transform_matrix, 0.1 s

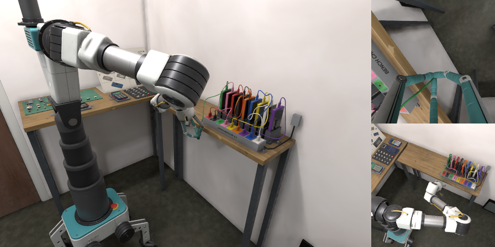R 483 -299 827, 49 -3 -87, -36 90 -23, 0, tips 0 -3 201, 5 4 200, -7 7 200. Base. Camera -151 -924 1358, 58 66 -47, 75 -66 0
matrix: -0.794 -0.357 0.492 0.483 -0.426 0.904 -0.032 -0.299 -0.433 -0.235 -0.870 0.827; gripper: 0.000; thumb: 0.000 -0.003 0.201; index: 0.005 0.004 0.200; middle: -0.007 0.007 0.200
base: 0.000 0.000 0.000

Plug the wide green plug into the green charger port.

matrix: -0.865 -0.246 0.438 0.481 -0.290 0.956 -0.037 -0.299 -0.410 -0.159 -0.898 0.894; gripper: 0.006; thumb: 0.000 0.010 0.195; index: -0.009 -0.005 0.194; middle: 0.006 -0.004 0.194
